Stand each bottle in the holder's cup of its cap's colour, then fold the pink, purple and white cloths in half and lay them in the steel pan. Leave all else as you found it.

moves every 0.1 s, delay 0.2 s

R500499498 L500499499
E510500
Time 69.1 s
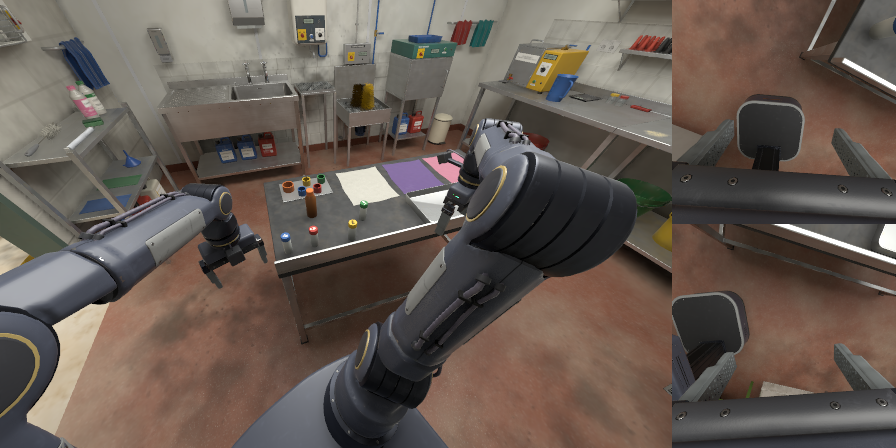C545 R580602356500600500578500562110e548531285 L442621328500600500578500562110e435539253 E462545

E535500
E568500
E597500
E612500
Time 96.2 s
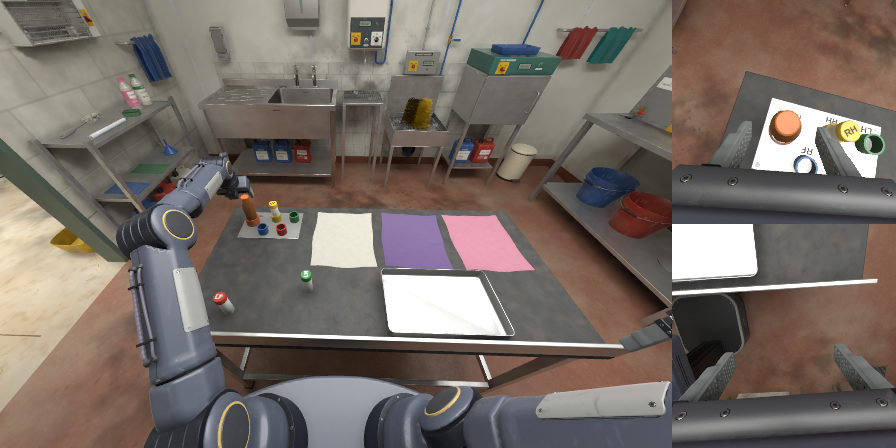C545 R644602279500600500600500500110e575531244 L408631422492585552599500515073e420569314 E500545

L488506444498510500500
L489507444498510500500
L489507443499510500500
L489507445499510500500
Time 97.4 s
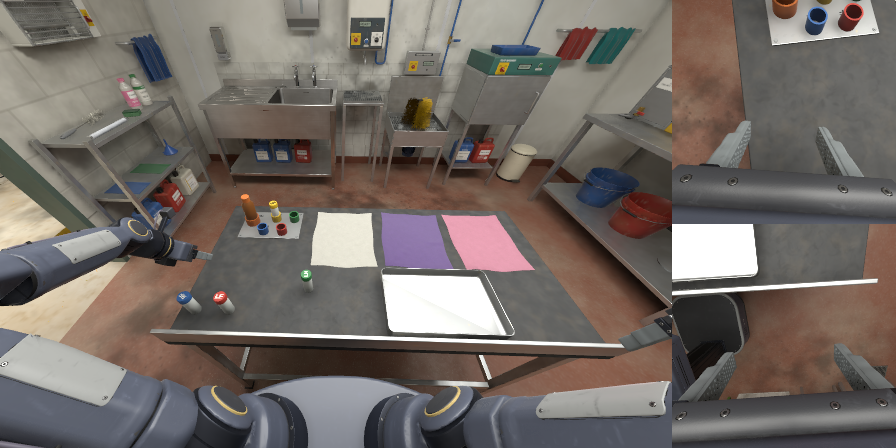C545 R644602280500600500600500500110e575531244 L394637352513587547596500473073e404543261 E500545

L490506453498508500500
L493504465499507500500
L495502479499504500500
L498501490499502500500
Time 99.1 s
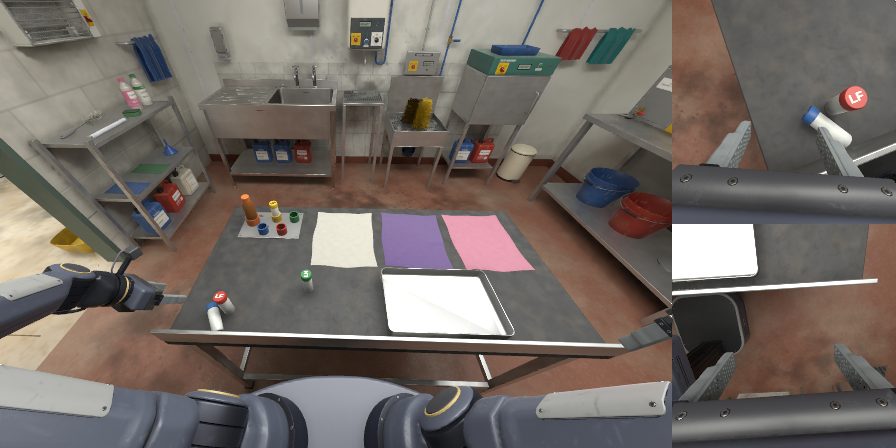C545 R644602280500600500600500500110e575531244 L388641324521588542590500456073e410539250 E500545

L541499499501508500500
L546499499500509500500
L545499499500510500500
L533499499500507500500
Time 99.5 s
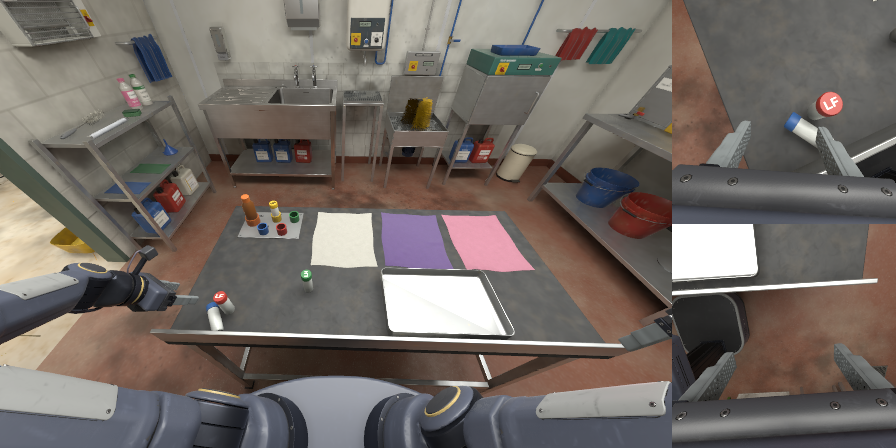C545 R644602280500600500600500500110e575531244 L399641324524588541586500450073e414536250 E500545

L521499499500504500500
L509500499500502500500
L502500500
hold
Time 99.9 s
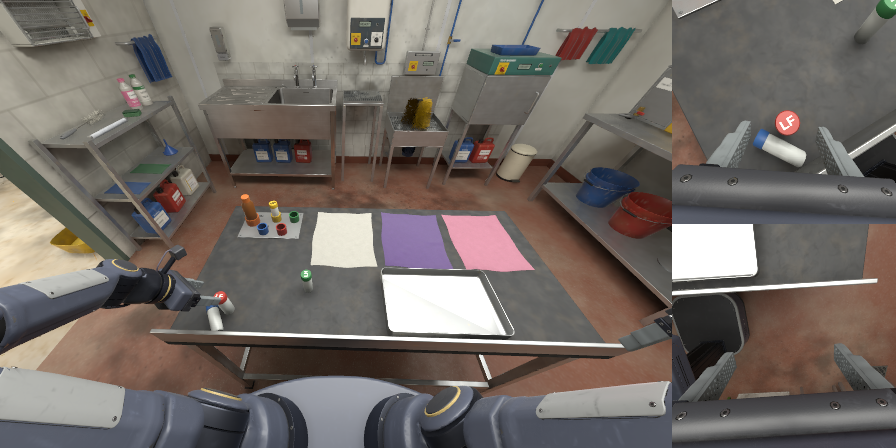C545 R644602280500600500600500500110e575531244 L414641324528588538581500441073e418534250 E500545

hold
L500505500
L502511502
L504520504e475512505
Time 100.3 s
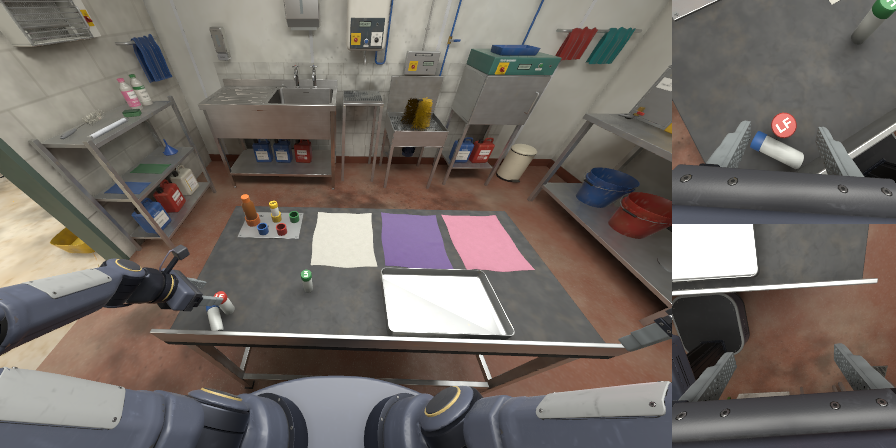C545 R644602280500600500600500500110e575531244 L415641324528588538580500440073e418534250 E500545

L505527506500500500480
L505526506
L505520506
L504515505
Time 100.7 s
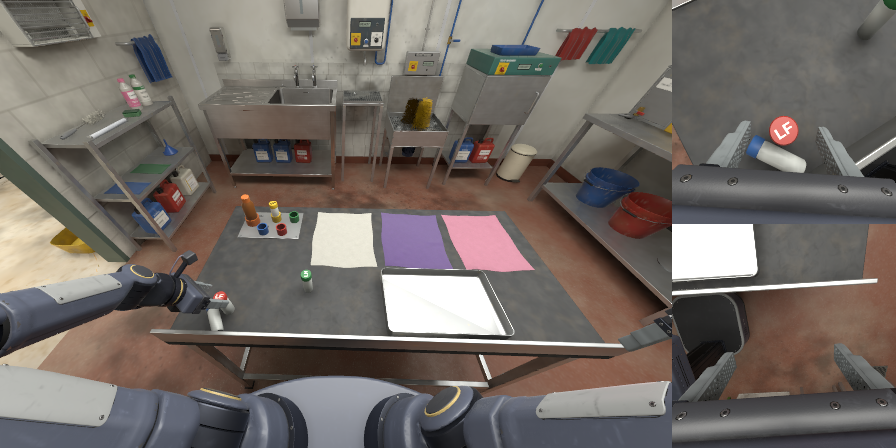C545 R644602280500600500600500500110e575531245 L416649326528588538580500440073e408539252 E500545

L503511504
L502506502
hold
L500499499
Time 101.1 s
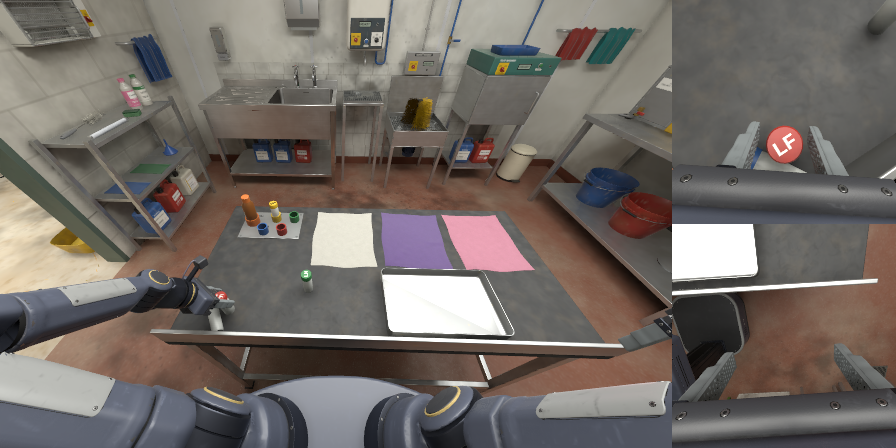C545 R644602280500600500600500500110e575531244 L418656329528588538580500440053e402544257 E500545

L500499499500500500478
hold
hold
hold
hold
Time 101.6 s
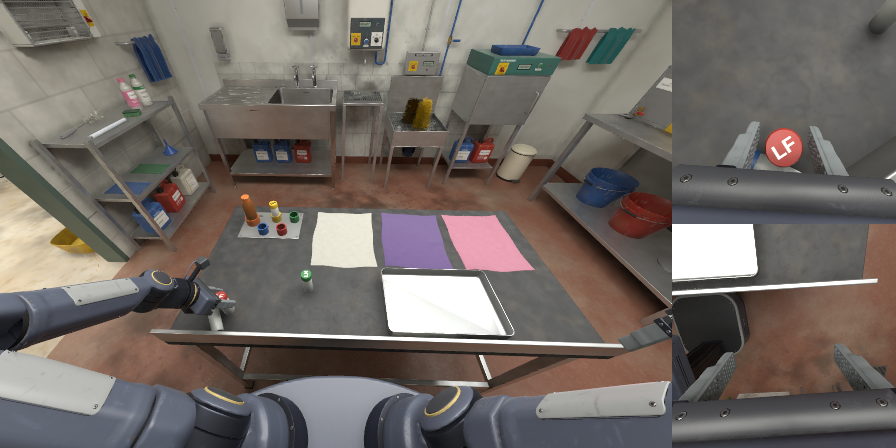C545 R644602280500600500600500500110e575531244 L418657329528588538580500440053e402544257 E500545

hold
L499498500
L500493502500499500500
L501487505500497500496
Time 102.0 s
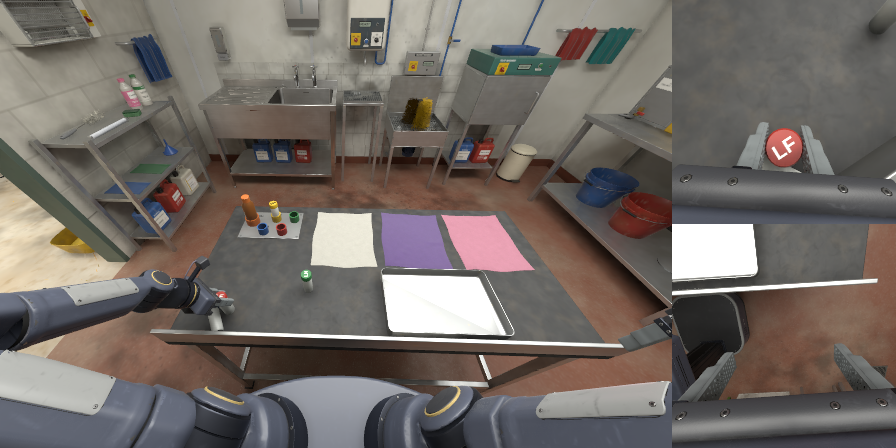C545 R644602280500600500600500500110e575531244 L418657329528588538580500440034e402544257 E500545

L504478514500495500500
L507471524500492500500
L511473536500490500500
L514481545500490500500
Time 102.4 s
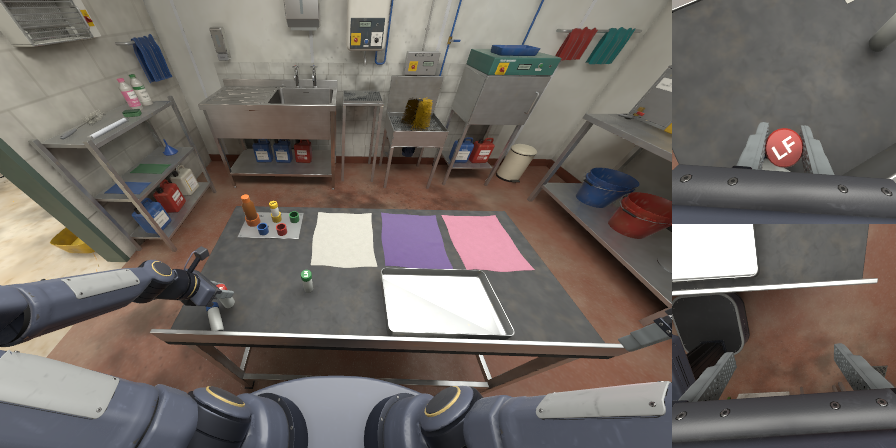C545 R644602280500600500600500500110e575531245 L419650334526588539584500445034e405542257 E500545

L515490550500490500500
L516495552501489500500
L516497551501488500500
L516497551501488500500
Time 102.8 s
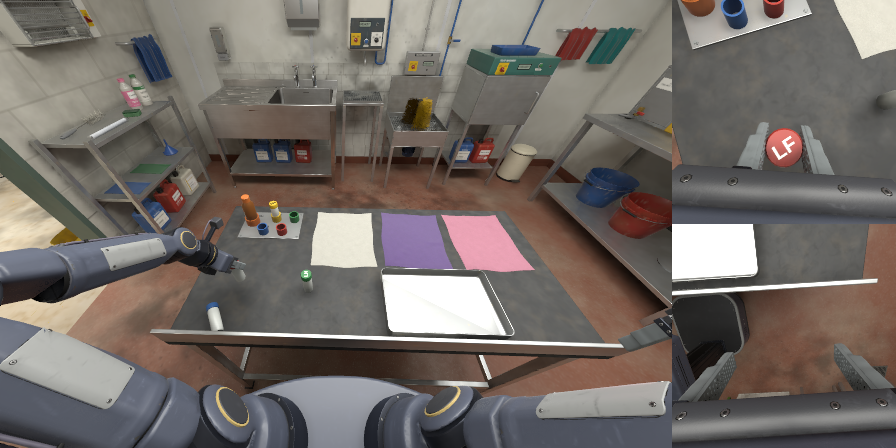C545 R644602280500600500600500500110e575531244 L425643353519589542591500458034e408541266 E500545

L516497551500489500500
L516497552500489500500
L516497551501489500500
L516497551501489500500
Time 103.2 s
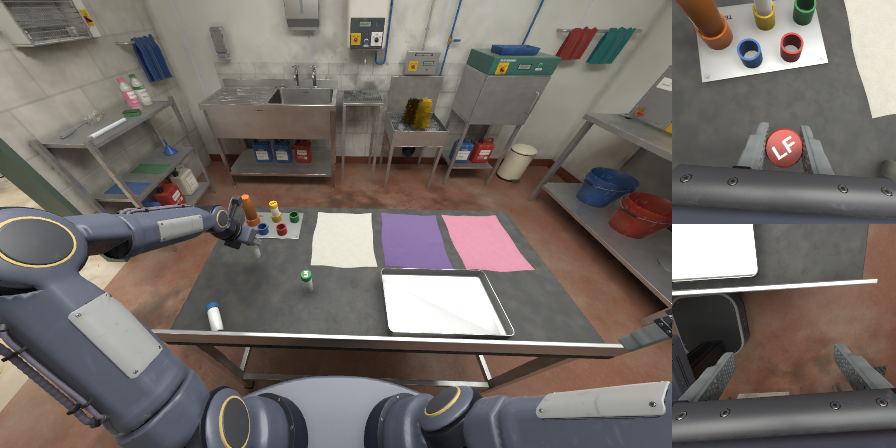C545 R644602280500600500600500500110e575531244 L432642376512589545597500474034e413545283 E500545

L516497551501489500500
L516498551501489499500
L514501546500490500500
L512504540500491500500
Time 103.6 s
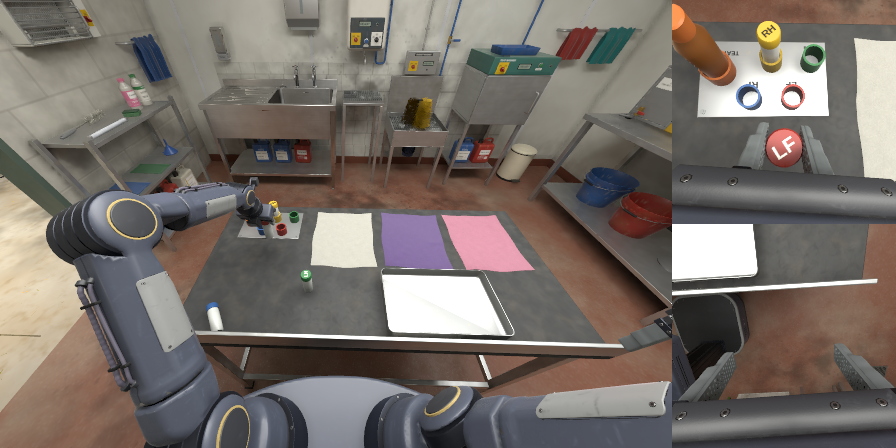C545 R644602280500600500600500500110e575531244 L439641399505588547600500490034e423552301 E500545

L508506529501493500500
L504505516501496500500
L502502506
L500500501
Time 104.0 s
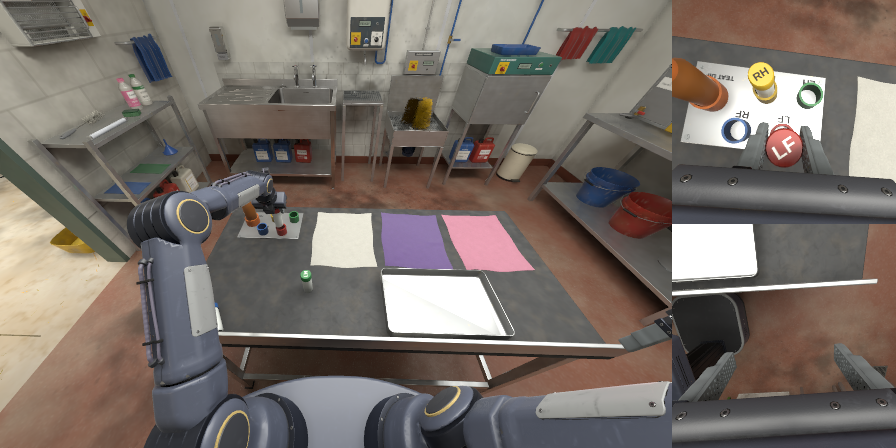C545 R644602279500600500600500500110e575530244 L443643414499588547600500502034e433562314 E500545

hold
hold
hold
hold
hold
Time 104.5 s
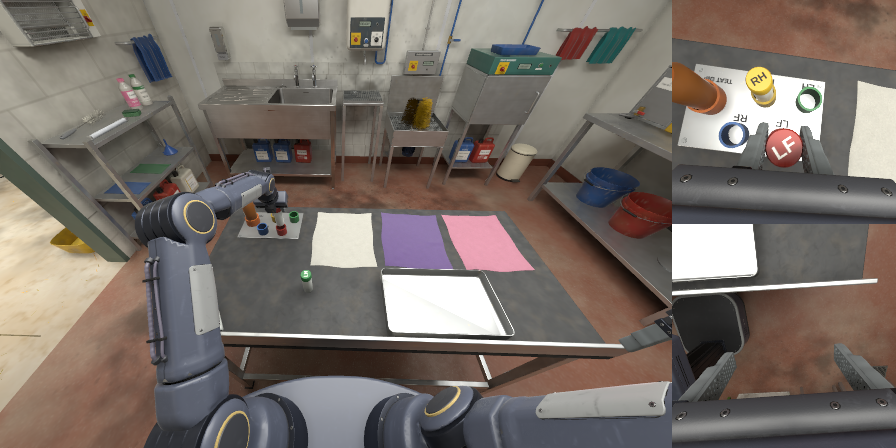C545 R644602280500600500600500500110e575530244 L444644415499588547600500503034e434563315 E500545

L499499498
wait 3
L499504499
L499508499
L499511499
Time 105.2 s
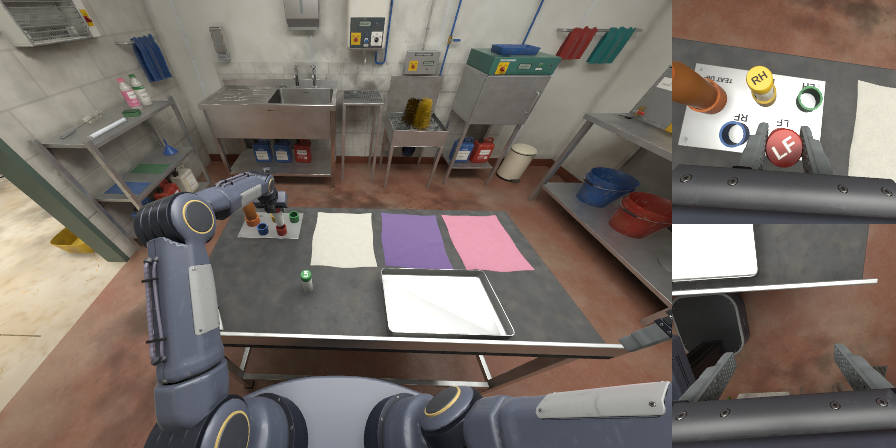C545 R644602280500600500600500500110e575531244 L444644415499588547600500503034e434563315 E500545

L500512499
L500515499
L499517499e497509505
L499516499
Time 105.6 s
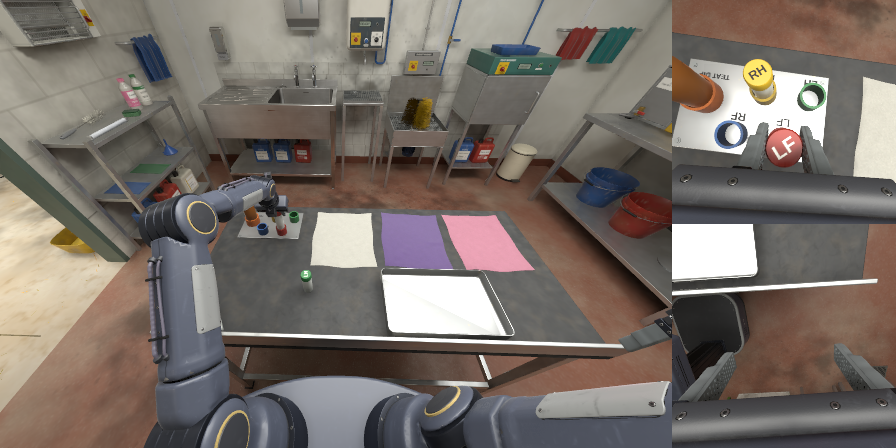C545 R644602280500600500600500500110e575531244 L444649415499588547600500503034e434565316 E500545

L500512499500500500523
L500506499
hold
hold
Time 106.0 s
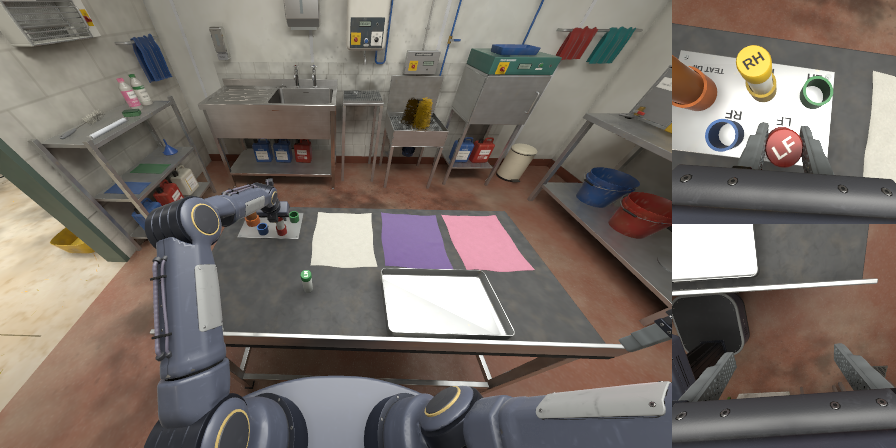C545 R644602280500600500600500500110e575530244 L444656415499588547600500502034e433568318 E500545

hold
hold
hold
L500493497
L499485494
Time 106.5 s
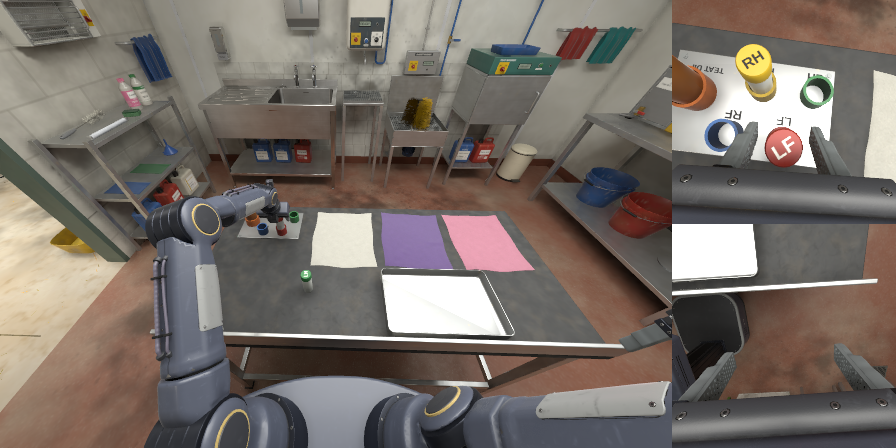C545 R644602280500600500600500500110e575531244 L444656415499588547600500502057e433568318 E500545

L498474489
L496469484500500499508
L494474481498499499500
L491484478494498498500
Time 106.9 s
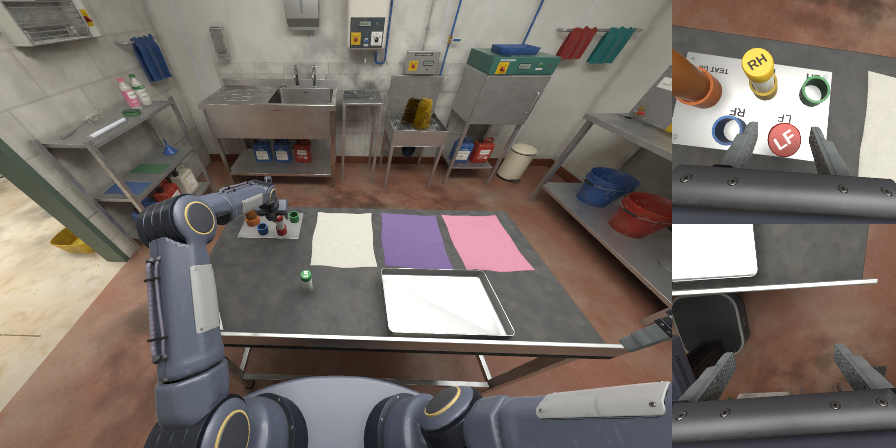C545 R644602279500600500600500500110e575530244 L443650413499588547600500503057e433564315 E500545

L488495472489496497500
L483501465486494496500
L481504461484494495500
L479506459482494494500
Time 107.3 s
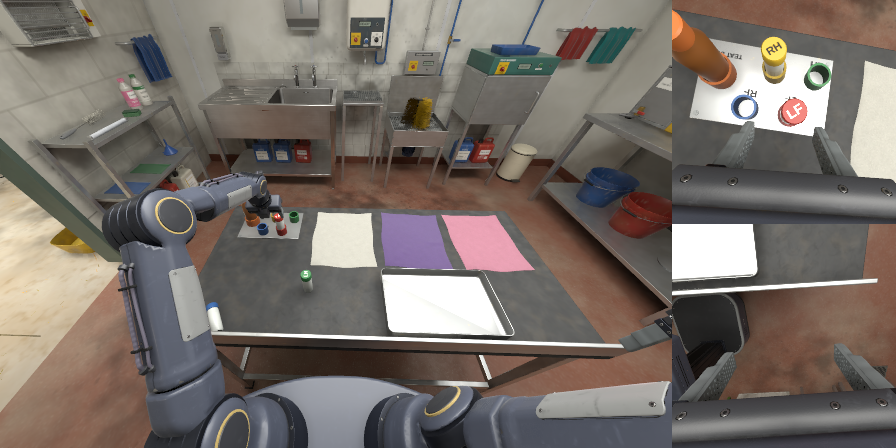C545 R644602280500600500600500500110e575531244 L440642403500592539600498506065e429557309 E500545

L480507459482494494500
L480507460483493495500
L479506459482493495500
L479506459482493495500
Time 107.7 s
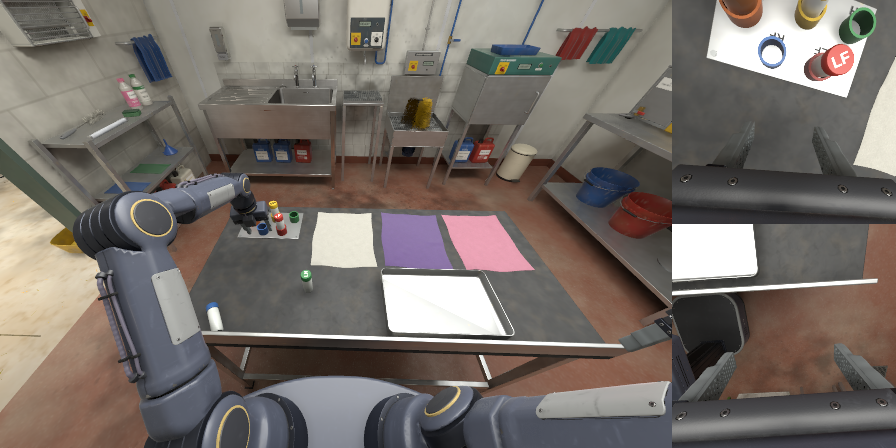C545 R644602280500600500600500500110e575531244 L432645386505599515598492517065e423556305 E500545

L480506460483494495500
L480506459482494494500
L480505460482494494500
L480505460483493495500
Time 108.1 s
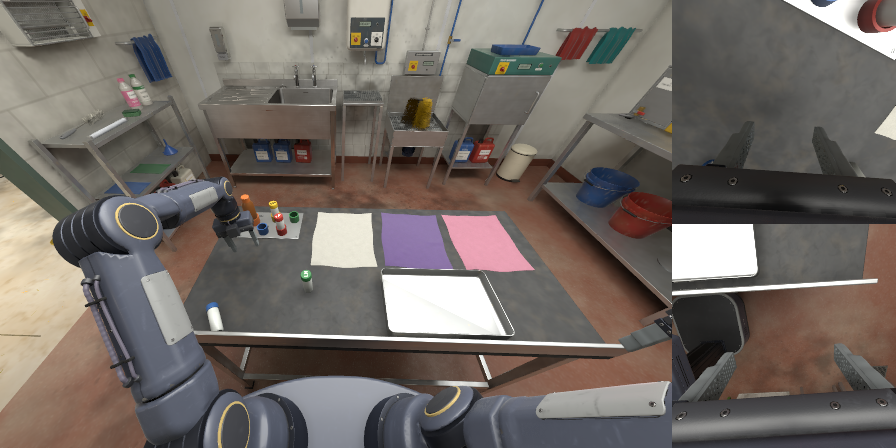C545 R644602280500600500600500500110e575531244 L423648369512599490595491529065e418557303 E500545

L481505460483493495500
L481504460483494495500
L480504460482494495500
L481503460482494495500e484513500
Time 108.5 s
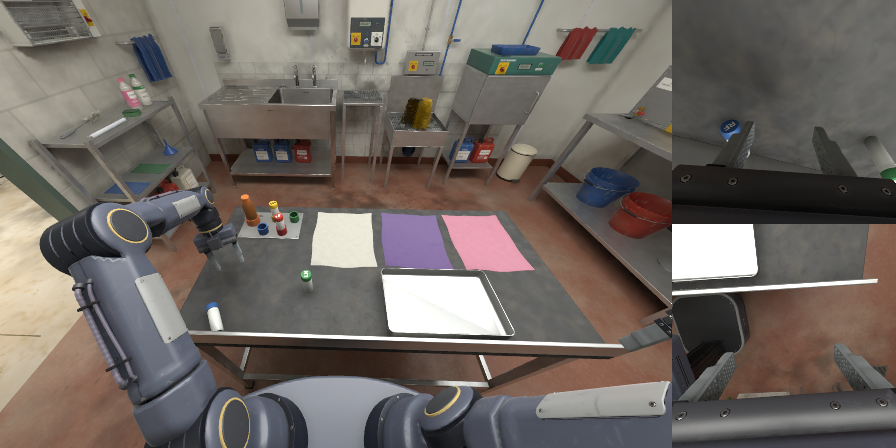C545 R644602280500600500600500500110e575531244 L415650352523592467591492541065e413560302 E500545

L482503463484494495500
L484503467485494495500
L489502476489496497500
L493501484493498498500
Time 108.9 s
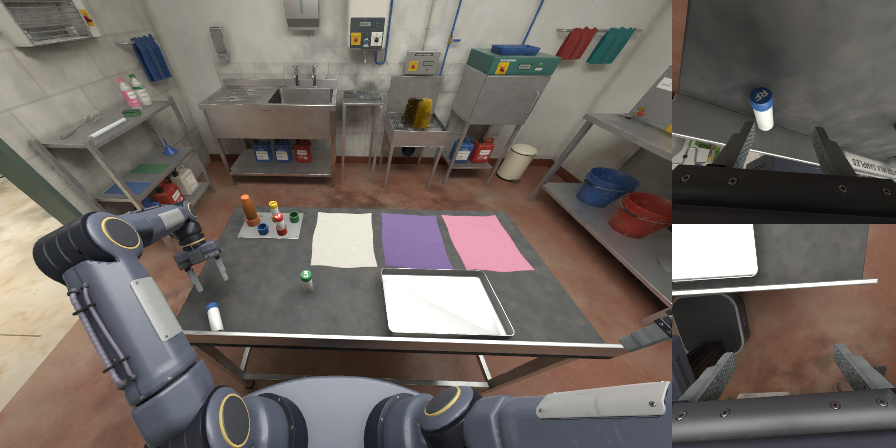C545 R644602280500600500600500500110e575531244 L406652335533578448586497550065e407565302 E500545

L497500492
hold
hold
hold
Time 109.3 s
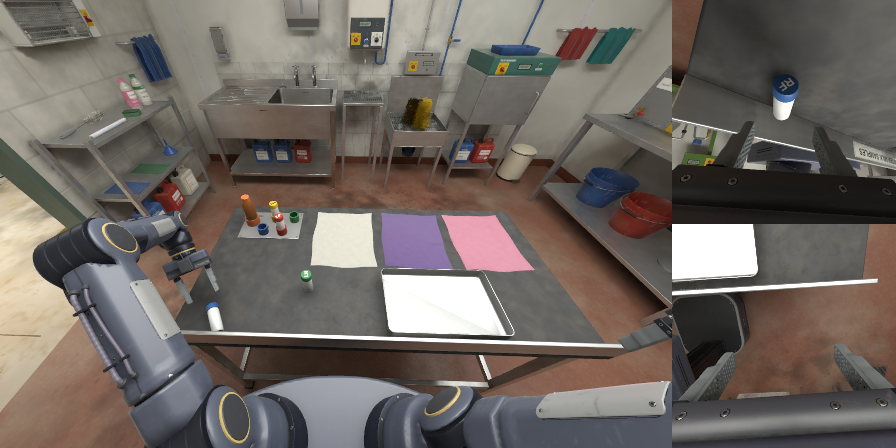C545 R644602280500600500600500500110e575531244 L403653328539571441584499554065e404567302 E500545

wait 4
L501504499
L502511497
L502519495
L502524494500501501500
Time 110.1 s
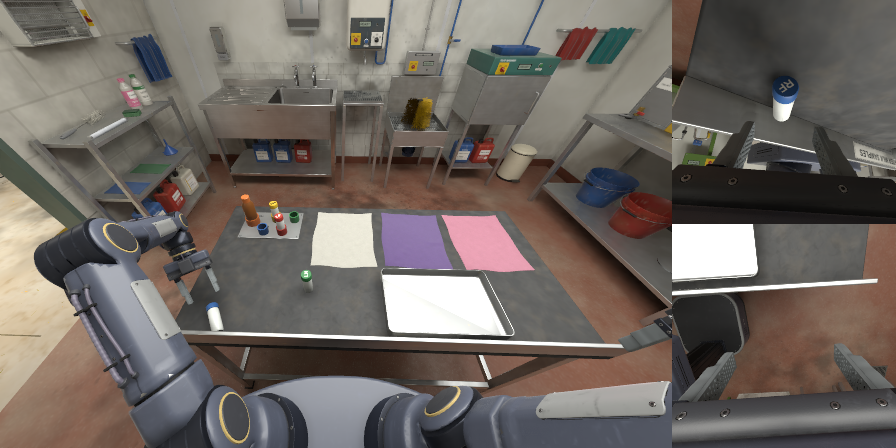C545 R644602280500600500600500500110e575531244 L403654328538571441584500554065e404568302 E500545

L502523495
L502519496500501500500
L502515496
L501513497
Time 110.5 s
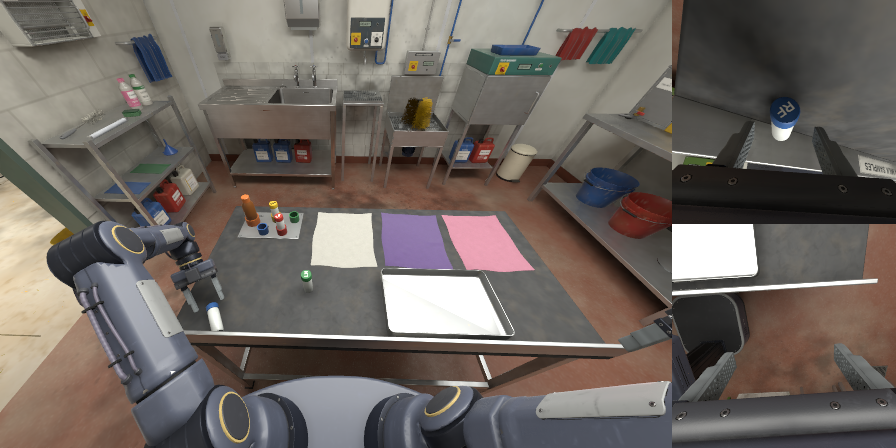C545 R644602280500600500600500500110e575531244 L404664326537571440585500553065e403571304 E500545

L500510498
L500508499
L500504499
hold
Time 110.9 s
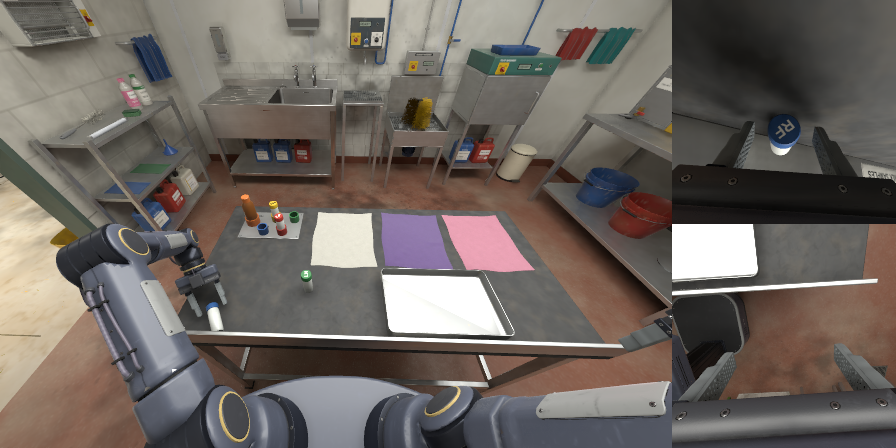C545 R644602280500600500600500500110e575531244 L405669325537570440585500553065e403574306 E500545

hold
L500499499500500500465
hold
hold
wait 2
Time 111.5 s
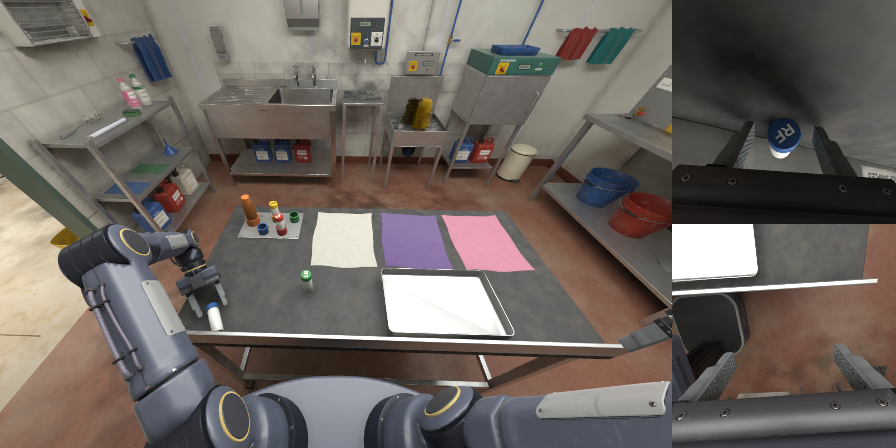C545 R644602280500600500600500500110e575531244 L405670325537571440585500553065e402575306 E500545

hold
hold
hold
L500496499500500500494
L500489499
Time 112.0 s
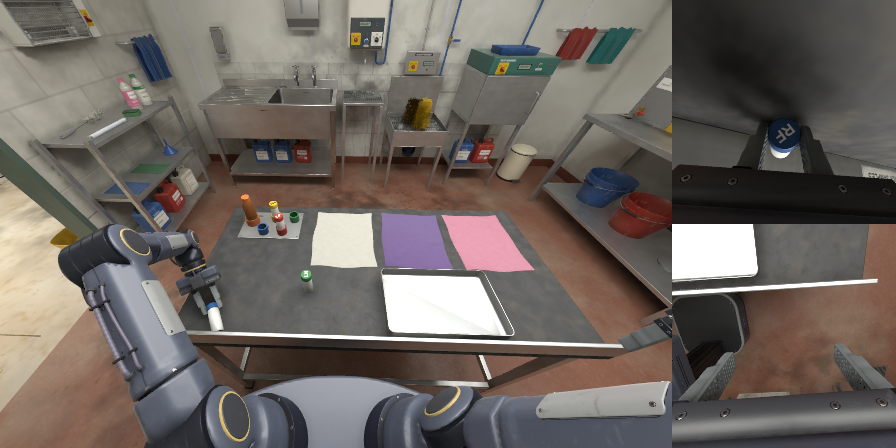C545 R644602280500600500600500500110e575531244 L405670325537570440585500553034e402575306 E500545

L501480501
L502473505
L503473509502500501500
L504479513506500503500
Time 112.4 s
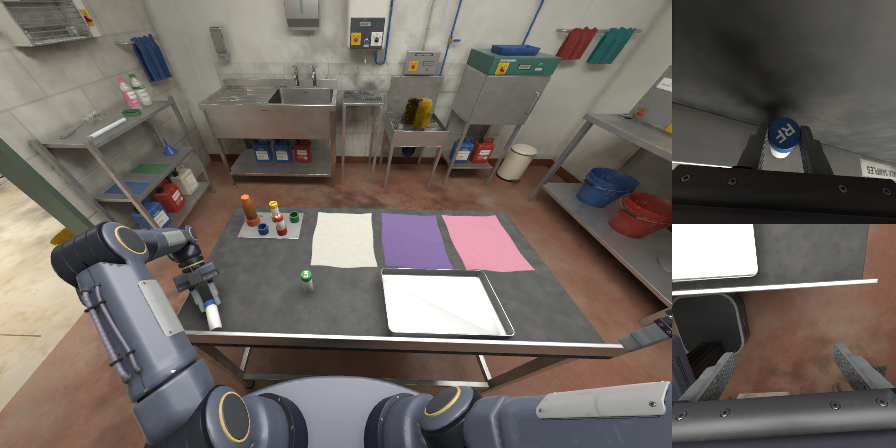C545 R644602280500600500600500500110e575531244 L405664325537571440585500553034e403572305 E500545

L505486520510501506500
L507490528514501508500
L508491534516501509500
L509491536517501509500
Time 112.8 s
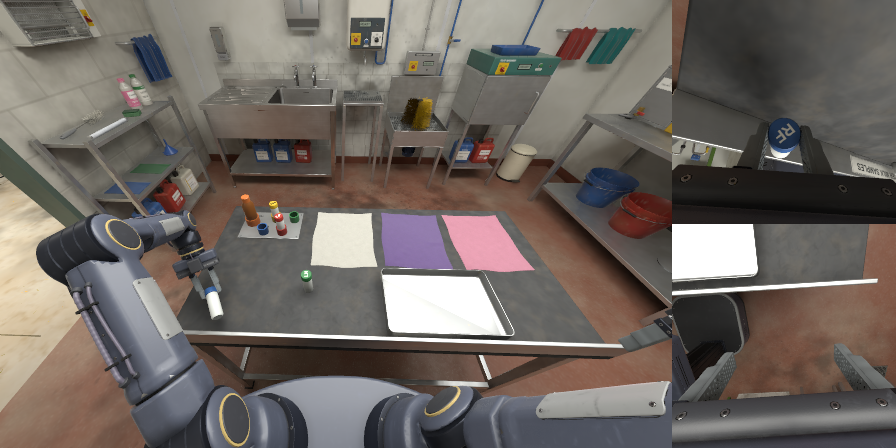C545 R644602280500600500600500500110e575531244 L407656333532579447585500552034e406566303 E500545

L509491537518501509500
L508491536517501509500
L508490537517501510500
L508490537517500510500
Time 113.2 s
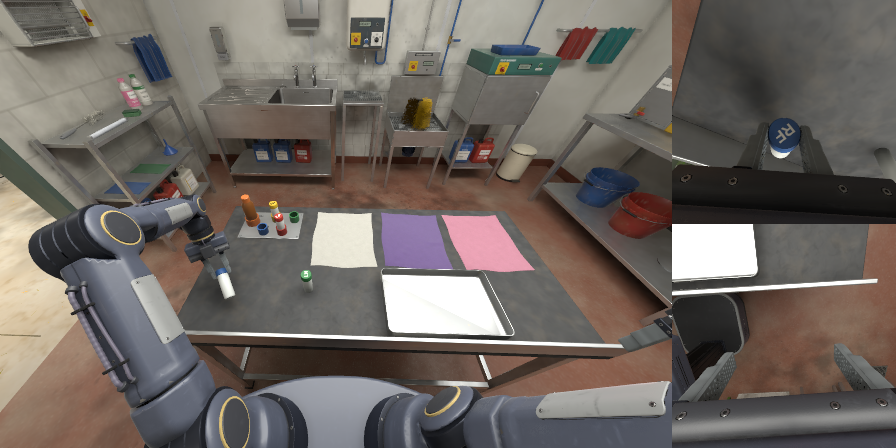C545 R644602280500600500600500500110e575531244 L410652349520593469586499551034e412559301 E500545

L507490536517500509500
L507490537518501509500
L508490537517501509500
L509488537517501510500
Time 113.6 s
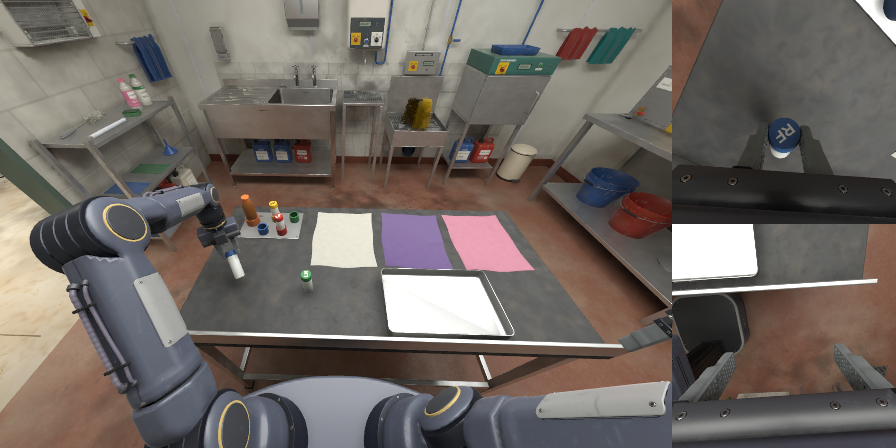C545 R644602280500600500600500500110e575531244 L413648365505600493587499550034e417554300 E500545

L508488537518501510500
L508488537518501509500
L508488536517501509500
L507487536517501510500e515499506
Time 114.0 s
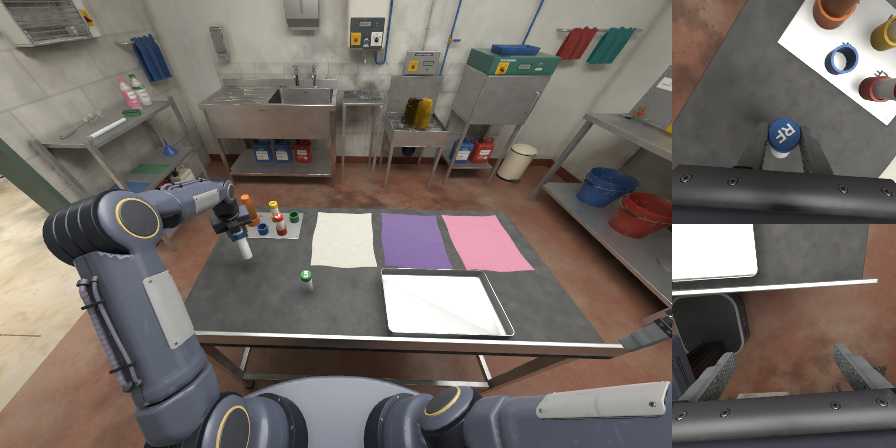C545 R644602280500600500600500500110e575531244 L417644382491598519588499548034e423551300 E500545

L508488537517501510500
L508490537517501509500
L508494535517501509500
L507500533516501509500
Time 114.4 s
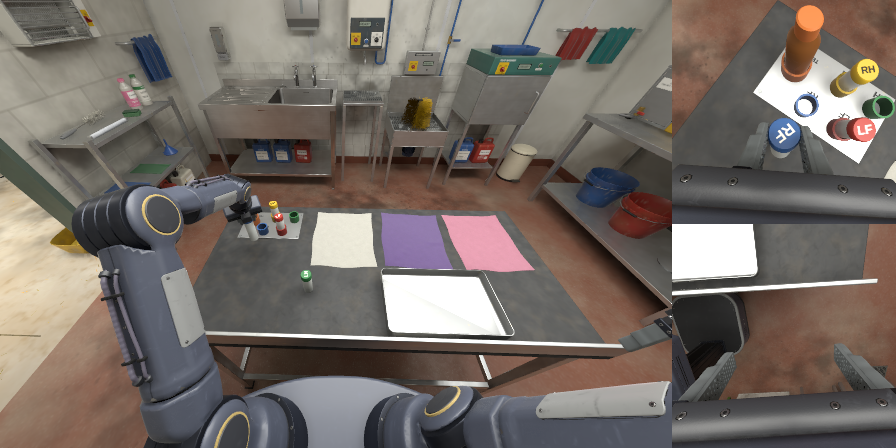C545 R644602280500600500600500500110e575531244 L421639398478588543589500546034e430551303 E500545

L506504527513500507500
L503504516509500505500
L501503508505500503500
hold
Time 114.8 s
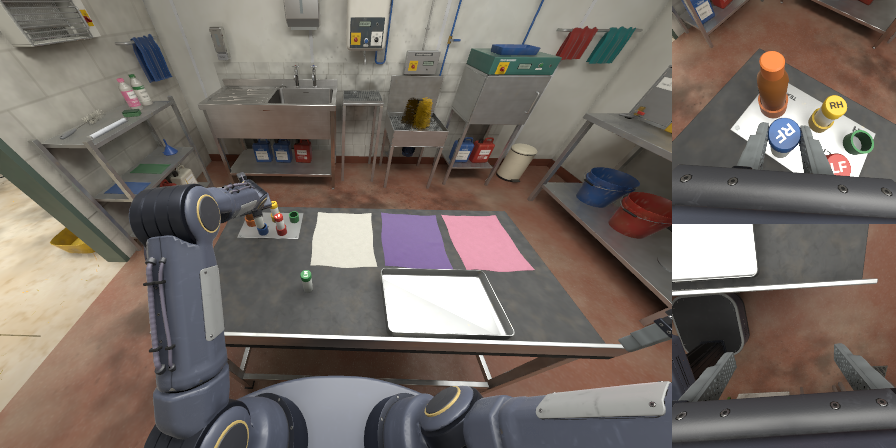C545 R644602280500600500600500500110e575531244 L424639411469574560589500546034e442554309 E500545

hold
hold
hold
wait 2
L499499498
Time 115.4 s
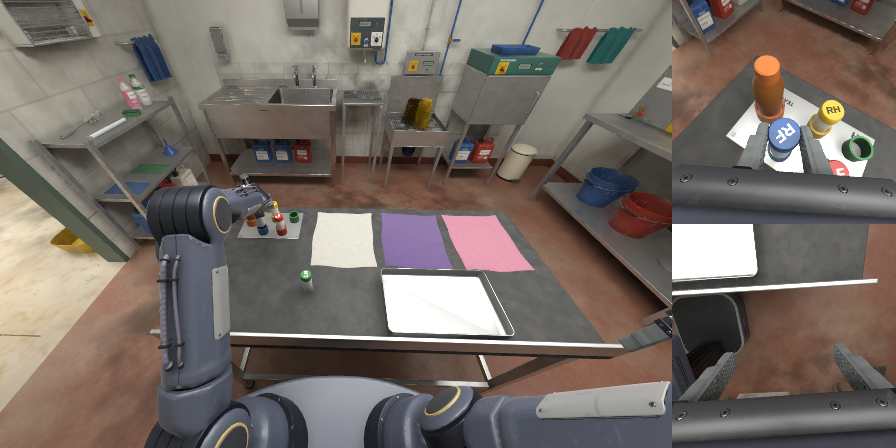C545 R644602280500600500600500500110e575531244 L424640413468572561589500546034e446555311 E500545

hold
L499499499
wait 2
L498503501
L497507503
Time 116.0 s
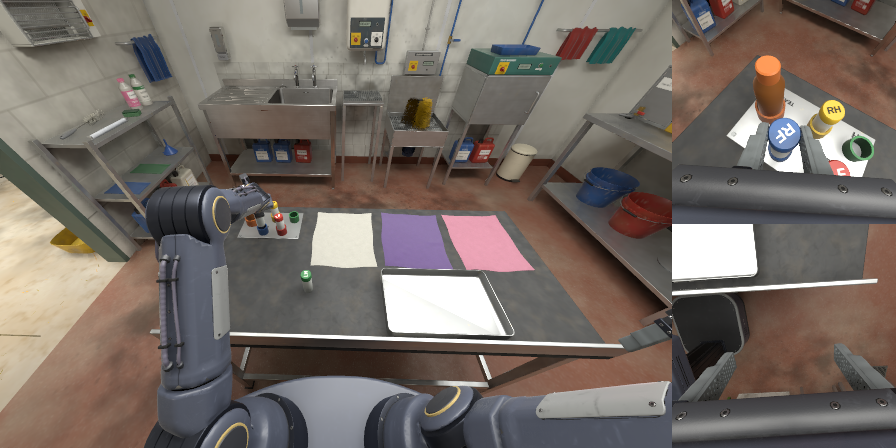C545 R644602280500600500600500500110e575531244 L424640413468572561589500546034e446555310 E500545

L498510503
L499512501
L499515499
L500517498
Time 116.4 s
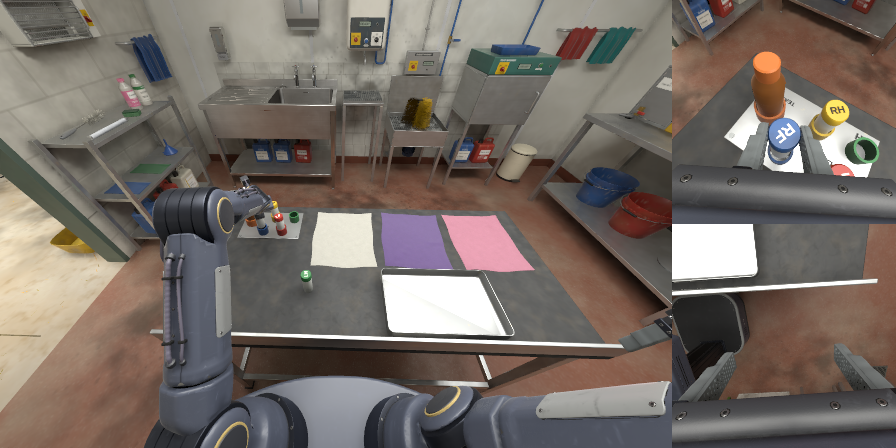C545 R644602280500600500600500500110e575531244 L423643414468572561589500546034e446557312 E500545

L500516499
L500512499500501500523
L500507499
hold
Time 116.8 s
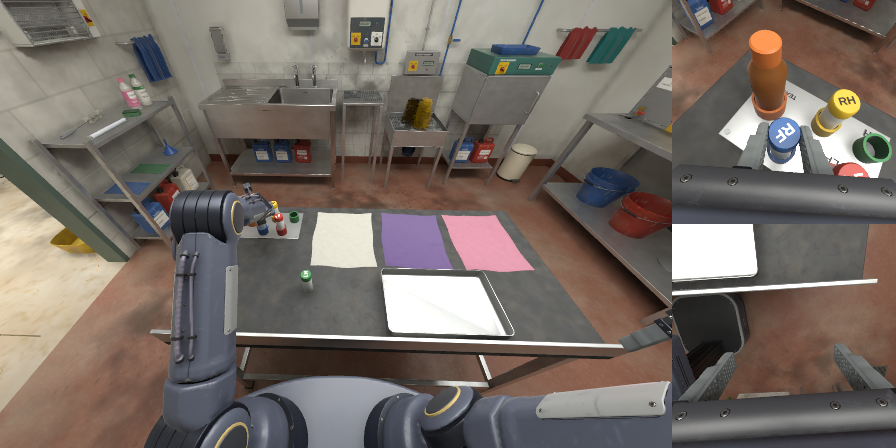C545 R644602280500600500600500500110e575531244 L423650414468572562589500545034e449560315 E500545

hold
hold
hold
L499498499
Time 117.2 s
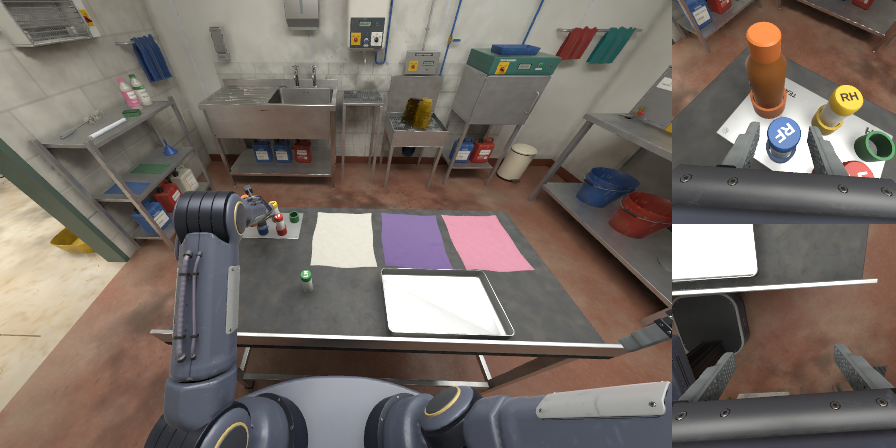C545 R644602280500600500600500500110e575531244 L423652414469572562589500545057e449561316 E500545

L501494496
L503488492
L508479485
L513474477500499500516
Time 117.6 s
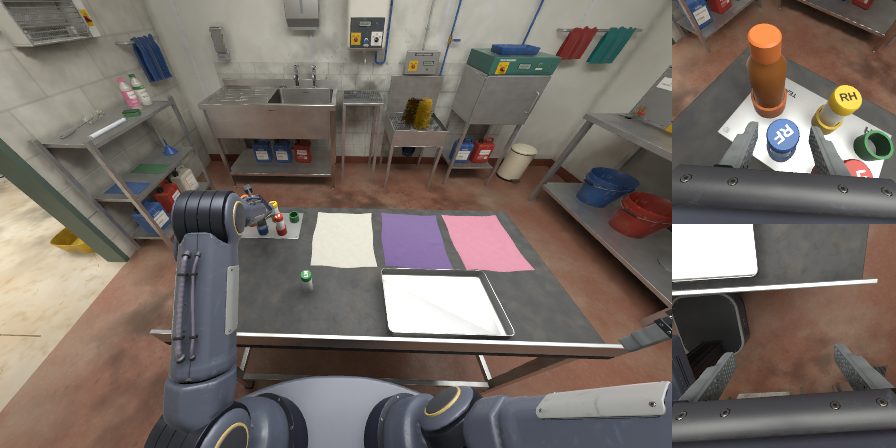C545 R644602280500600500600500500110e575531244 L424650413469572562589500545057e449560315 E500545

L521478469499497499500
L528484461497495498500
L531493458496495497500
L532499458496495497500e518483476
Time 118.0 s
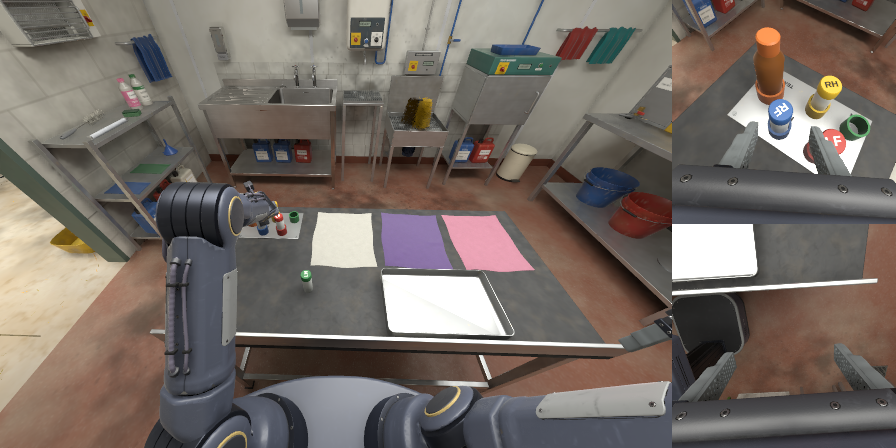C545 R644602280500600500600500500110e575531244 L431641402468573560588500547060e454551307 E500545

L533501458496494497500e518486477
L532501458496494498500e516487477
L532501457496494498500
L533501457496494497500
